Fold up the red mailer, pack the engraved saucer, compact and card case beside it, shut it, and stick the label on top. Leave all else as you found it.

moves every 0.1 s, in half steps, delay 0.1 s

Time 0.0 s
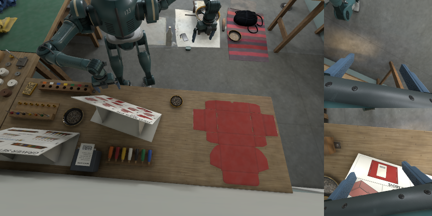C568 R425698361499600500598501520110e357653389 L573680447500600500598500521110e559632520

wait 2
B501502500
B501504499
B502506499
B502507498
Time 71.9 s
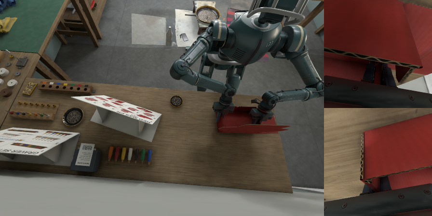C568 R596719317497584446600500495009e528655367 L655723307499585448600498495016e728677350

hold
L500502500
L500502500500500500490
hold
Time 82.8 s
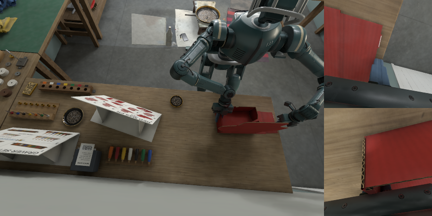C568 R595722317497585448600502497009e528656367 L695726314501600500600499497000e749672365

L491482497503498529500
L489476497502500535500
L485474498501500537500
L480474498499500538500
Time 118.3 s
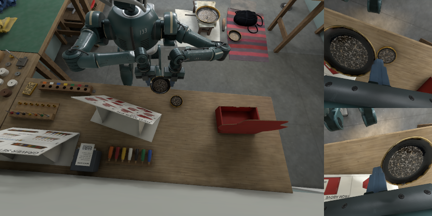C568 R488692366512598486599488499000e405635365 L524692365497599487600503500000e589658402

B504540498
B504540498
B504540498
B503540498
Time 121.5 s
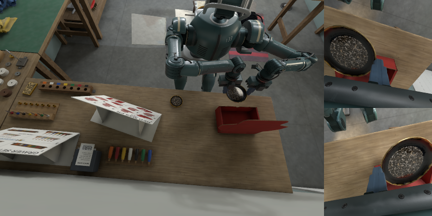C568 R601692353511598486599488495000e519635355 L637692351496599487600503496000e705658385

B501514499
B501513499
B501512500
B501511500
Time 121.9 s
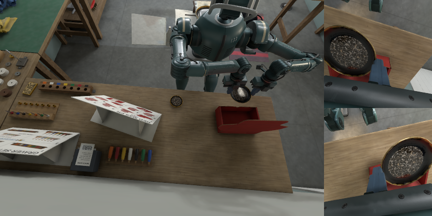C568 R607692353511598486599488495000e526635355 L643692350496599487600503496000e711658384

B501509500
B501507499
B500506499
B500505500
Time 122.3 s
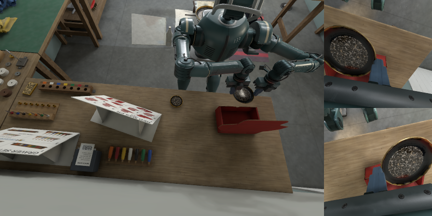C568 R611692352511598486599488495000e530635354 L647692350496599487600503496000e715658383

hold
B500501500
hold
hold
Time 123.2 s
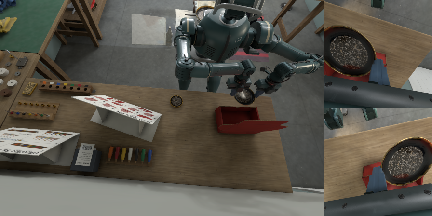C568 R611693347511598485599488495000e531636354 L647693345496599487600503496000e716659381

R500514423 L478516423
R501512425 L478514425
R501514425 L476514424
R500516430 L477518429
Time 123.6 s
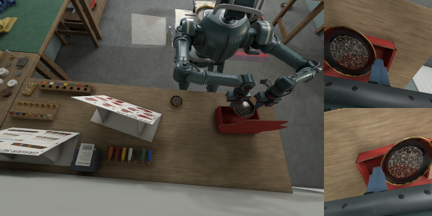C568 R609697330511598486599488495000e529641353 L645696328496599487600503496000e709661373

R503522439 L478524440
R507532463 L482534461
R510542485 L485544483
R512554497 L486556495e501518504
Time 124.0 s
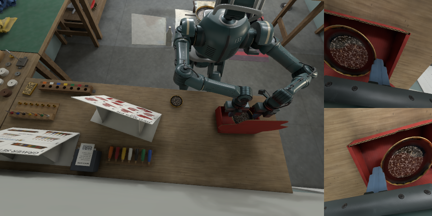C568 R607703319511598486599488495000e530645352 L643703317496599487600503496000e704664368

R513564501 L487564499
R513566503 L488566501
R513562503 L488564501
R513550503 L486550502
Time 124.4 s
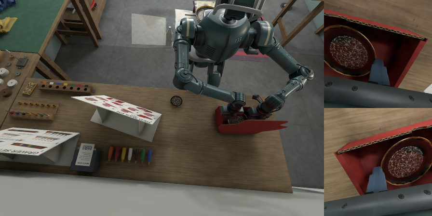C568 R607717319511598486599488495000e531652351 L643717316497599487600503496000e704669369

R513532503 L488532501
R507514504 L494516502
R499502504 L501504502
R492500502 L506498500
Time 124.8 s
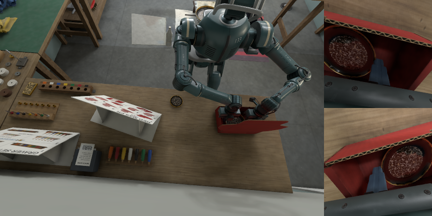C568 R607724319512598486599488495000e531656351 L644724316496599487600504496000e704672370

R490498501 L510498499
R492498500
hold
hold
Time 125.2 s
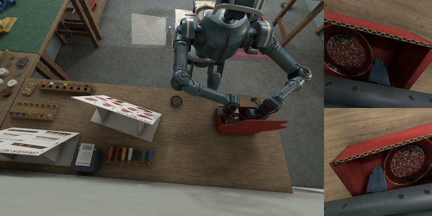C568 R605723319513598486599486496000e528656351 L645723316495599486600505496000e706672371

R500462500 L502456501
R500422500 L502412501
R498406501 L502396501
R494414502 L504406507e505458497
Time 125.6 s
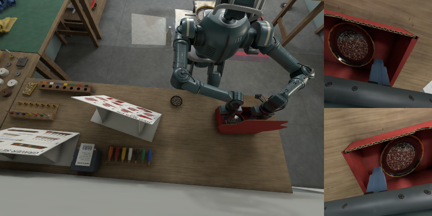C568 R605712319513598486599486496000e528652352 L645711316494599486600505496000e706669371

R483430507 L517430525501500502500
R469446515501500502500 L533454545500498506500
R447470526501500504500e452476513 L546476562500498508500
R430488533501500504500e431480520 L555492574501500510500
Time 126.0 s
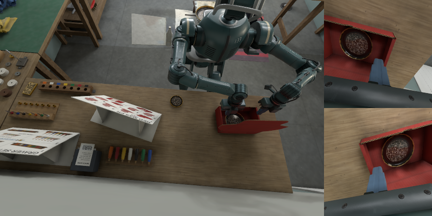C568 R600698322512598486599487496000e523644353 L650697324491599486600508497000e710662374

R421498537501500504500 L556500580501500510500
R417502539503500505500 L555502576503498510500
R417504539503498505500 L533500547
R415504539 L510502516
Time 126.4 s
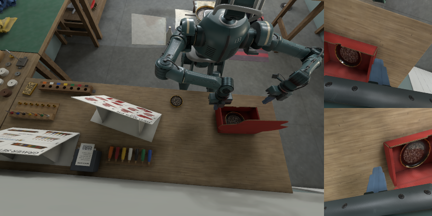C568 R582697330510599487599490496000e507641358 L662697340485598486599515498000e723660396

R415504539501500504500
R417502539503500505500 L499500498500500500500
R419502538503500505500
R417504539502500506500 L500500500
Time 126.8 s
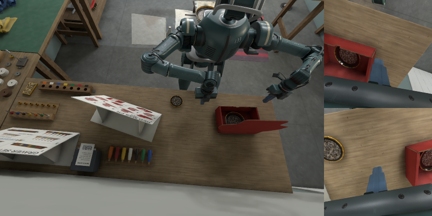C568 R563698339507599488600493497000e490642368 L662697341484598486599516497000e724659398

R417504539502500506500e436500562
R415502539503500505500
R412504542503500505500
R412510544503500505540
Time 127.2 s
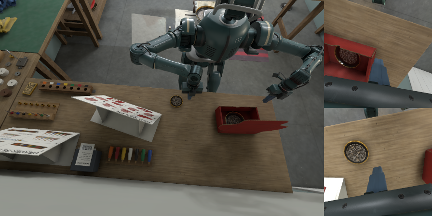C568 R545698348504599489600496497000e476644382 L662697341484598486599516497000e724659398

R435524536502500506540
R463534524502498506540
R487522512503498503540
R497508503502500501540
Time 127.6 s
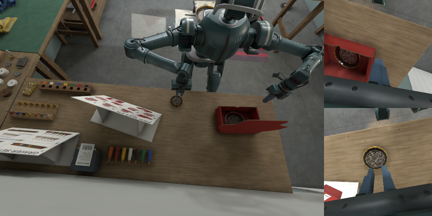C568 R532704355500600491600500498024e467648396 L662697341484598486599516497000e724659398

R500502500500502500540
R500500500500500500540
R500500500500500500540
R500500500500500500540
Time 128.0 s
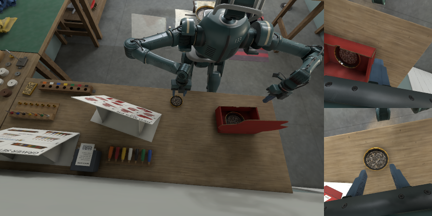C568 R532704355500600491600500497060e467649396 L662697341484598486599516497000e724659398

R500500500500500500540
R500500500500500500534
hold
hold
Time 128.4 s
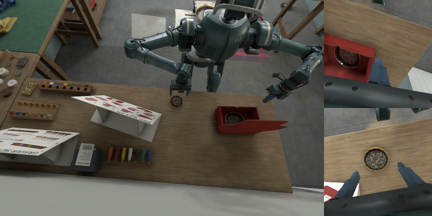C568 R532704355500600491600500497096e467649396 L662697341484598486599516497000e724659398

hold
R499530498
R497560497
R495566497
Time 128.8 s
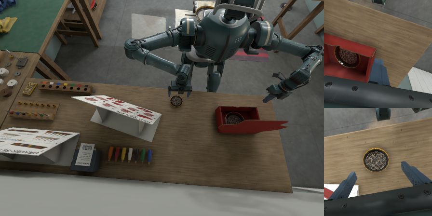C568 R532709355500600491600500497107e467650396 L662697341484598486599516497000e724659398

R498562499
R499556498
R499548498e501510496
R499528498
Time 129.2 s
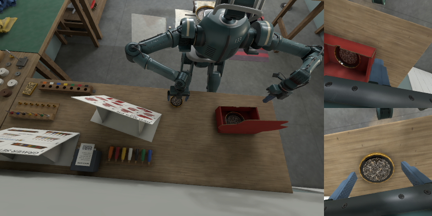C568 R532722354500600491600500497107e467655395 L662697341484598486599516497000e724659398

hold
hold
R500498500500500500460
R500498500500500500460
R500500500500500500460
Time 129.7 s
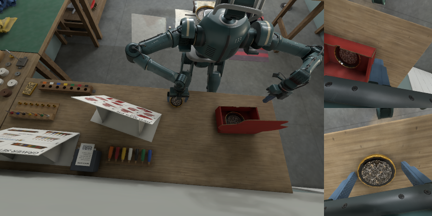C568 R532724354500600491600500497107e467655394 L662697341484598486599516497000e724659398

R500500500500500500460
R500500500500500500460
R500500500500500500490
R500500500500500500490
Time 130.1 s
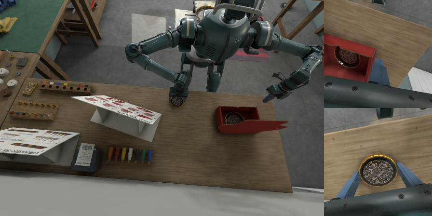C568 R532724354500600491600500497086e467655394 L662697341484598486599516497000e724659398

R500500500500500500490
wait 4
R500474500
R500446500
R500420500
R504408499
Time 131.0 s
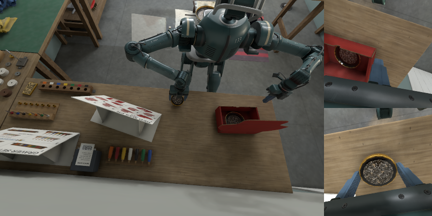C568 R532716354500600491600500497086e467654395 L662697341484598486599516497000e724659398

R521416492
R539436483e529466455
R563462473e544468432
R583484468e561472418
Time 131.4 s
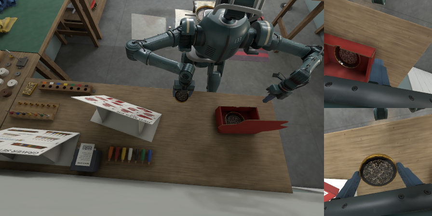C568 R538699351500600491600500497086e469647391 L662697341484598486599516497000e724659398

R594498463
R599502459
R599500459
R599500459
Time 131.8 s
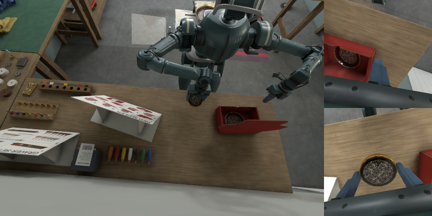C568 R559699343499600491600500497086e485642372 L662697341484598486599515498000e724659398

R599502459e594494442
R599502459e595490452
R599502459
R599500459
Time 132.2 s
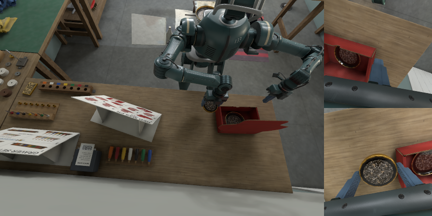C568 R581699334499600491600500497086e506640359 L662697341484598486599515497000e724659398

R599502459
R598502457
R598500457
R598500457
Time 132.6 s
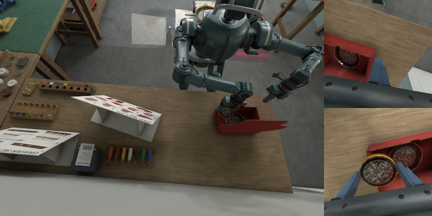C568 R603699325499600491600500497086e529642353 L662697341484598486599515498000e724659398

R598502457
R591502461
R555500475
hold
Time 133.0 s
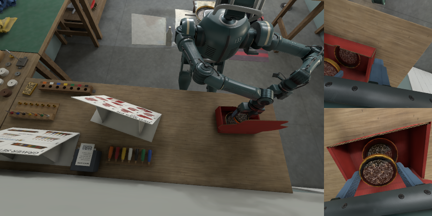C568 R624700317499600492600500497086e554645354 L662697341484598486599516498000e724659398

hold
hold
hold
hold
R500526500
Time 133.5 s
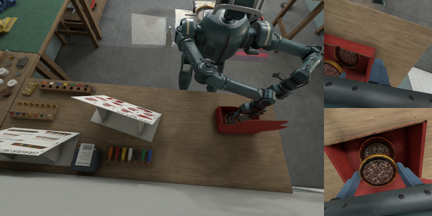C568 R624700316500600491600500497086e556645354 L662697341484598486599516497000e724659398

R501552498
R502562499
R500562500
R500558500
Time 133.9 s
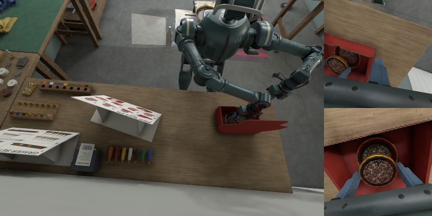C568 R624709316500600491600500497086e557650354 L662697341484598486599516497000e724659398

R500550500
R500538500
R500528500500500500513
R500514500
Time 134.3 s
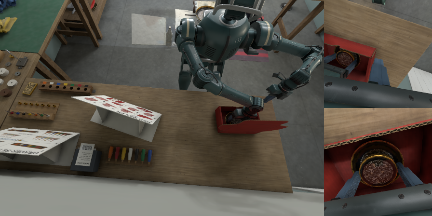C568 R624721316500600491600500497086e557656354 L662697341484598486599516497000e724659398

hold
hold
hold
hold
R500456500
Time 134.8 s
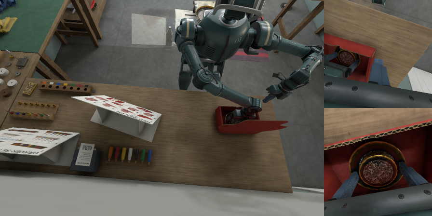C568 R624722316500600491600500497097e557657354 L662697341484598486599516497000e724659398

R500412500
R496398501
R489410505
R468434511
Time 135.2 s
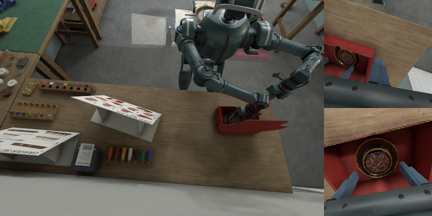C568 R624707316500600491600500497099e556649354 L662697341484598486599516497000e724659398

R443458517500502500500
R419480523500504500497
R408494528502504499500
R402500530502504501500
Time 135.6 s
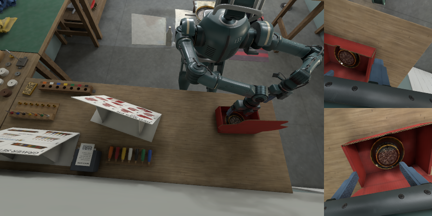C568 R612697320500599490600500496096e542642353 L662697341484598486599516497000e724659398

R402502530502504501500
R402502530501504502500e403492517
R400500530500504500496e403490526
R400500530502504499500
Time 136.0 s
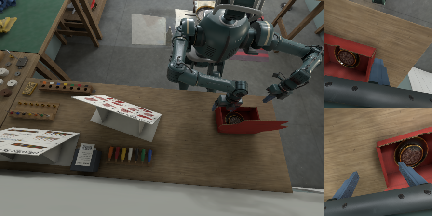C568 R590696327500600490600500493096e519640355 L662697341484598486599516497000e724659398

R400502530502504501500
R400502529501504502500
R400502529501504502500
R400502530502504501500
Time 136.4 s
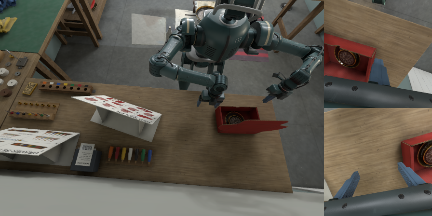C568 R569696333499600490600500490092e498640363 L662697341484598486599516497000e724659398

R402500530502504499496
R402500530500504500500e422506574
R402500530501504502496
R402500530
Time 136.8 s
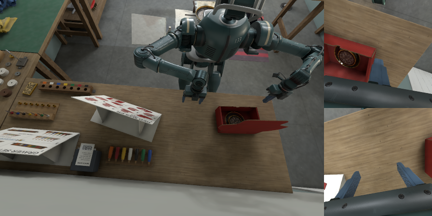C568 R547696340500600490599499487088e479643378 L662697341484598486599516497000e724659398

R400500529501504502500
R402500528
R404500529500504500500
R404500529502504499500
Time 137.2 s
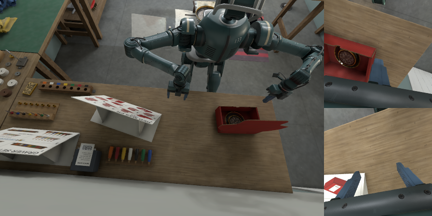C568 R525696347499600490599500485087e466647398 L662697341484598486599516497000e724659398

R402500530502504501496
R402500530501504502500
R400500530501504502500
R402500528501504502500
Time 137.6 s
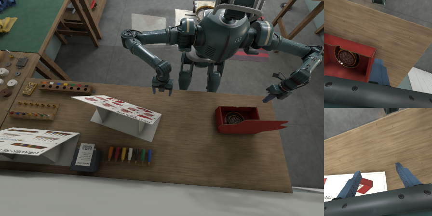C568 R503696354499600491598499482083e460653419 L662697341484598486599516497000e724659398

R402500528501504502497
R402498530500504500500
R402498530500504500500e507522558
R402500528501504502500e506522548
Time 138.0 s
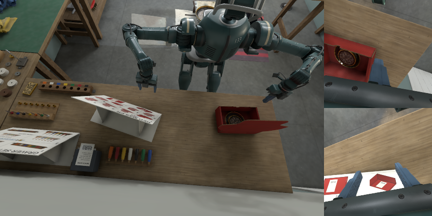C568 R481696361499600491598499479080e459657435 L662697341484598486599516497000e724659398

R402500528501504502500e507518542
R402500530501504502500e507512533
R410500528501504502497
R444498517
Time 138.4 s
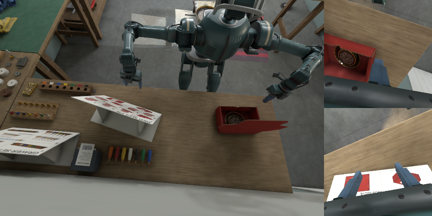C568 R459696367498600491597499476080e461661445 L662697341484598486599516497000e724659398

hold
hold
hold
hold
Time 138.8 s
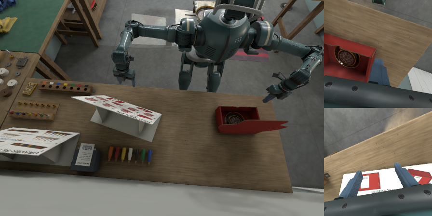C568 R452696370498600492597500475077e461661446 L662697341484598486599516497000e724659398

hold
hold
B500498500
B500496500
B500494500
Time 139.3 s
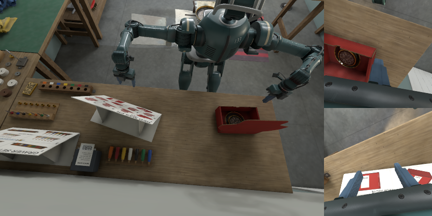C568 R452696370497600492597500475077e461661446 L662697341484598486599516497000e724659398

B500492500
B500490500
B499488500
B499486500
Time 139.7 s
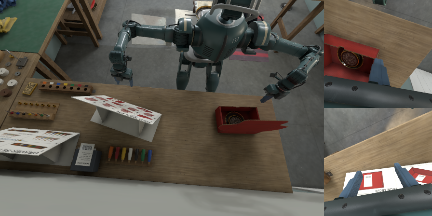C568 R448696370498600492597500475077e458661446 L658697341484598486599516497000e721659399

B500484500
B500483500
B499481501
B499479501
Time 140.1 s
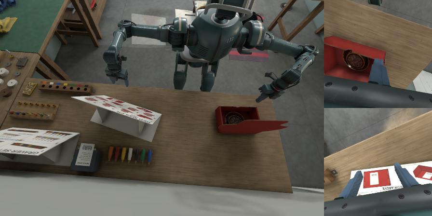C568 R441696370498600492597500475077e451661447 L651697342484598486599516498000e714659399

B499477500
B500475500
B500474500
B499473500
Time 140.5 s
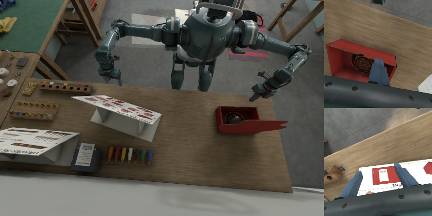C568 R430696371498600492597500476077e440661447 L640697342484598486599516498000e704659400

B499472500
B499470500
B499468501
B499467501
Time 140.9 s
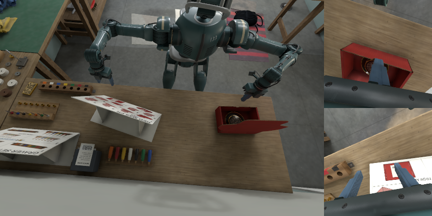C568 R417696372498600492597500476077e428661448 L627697343484598486599516498000e691659401

B499466500
B499465500
B499464500
B499464500
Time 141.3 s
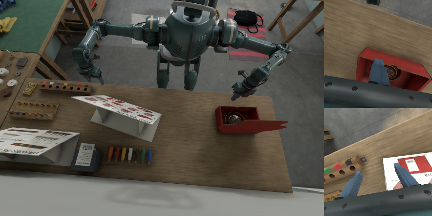C568 R402696373498600492597500476077e413661449 L612697344484598486599516498000e676659402

B499463500
B499462501
B499461501
B499461500
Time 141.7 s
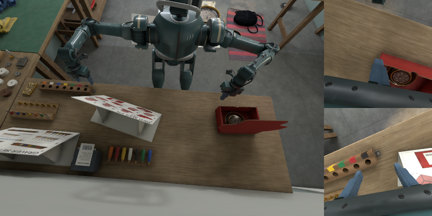C568 R385696373498600492597500476077e396661450 L595697346484598486599516498000e659659403

B499461500
R500500500 B499461501
B499461501
B499461500
